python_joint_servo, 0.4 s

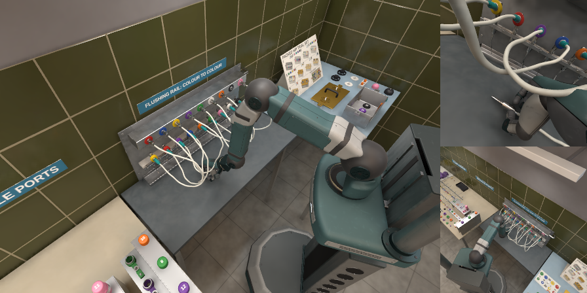R joints 14 67 109 -37 24, 576 -97 7, 17 21 -96, 84 -54 3, 7, tips 18 31 107, 18 63 108, 7 44 75. Torso joints 790. Base. Camera 335 516 983, 18 -63 -75, -96 -28 1
arm.servo_j([0.240, 1.169, 1.905, -0.653, 0.424])
arm.gripper.move(0.007)
arm.move_thumb(0.018, 0.031, 0.107)
arm.move_index(0.018, 0.063, 0.108)
arm.move_middle(0.007, 0.044, 0.075)
torso.move(0.790)
base.move(0.000, 0.000, 0.000)

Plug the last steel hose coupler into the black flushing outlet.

arm.servo_j([0.233, 1.173, 1.922, -0.676, 0.423])
arm.move_index(0.017, 0.063, 0.107)
arm.move_middle(0.006, 0.043, 0.075)
base.move(0.000, 0.000, -0.001)
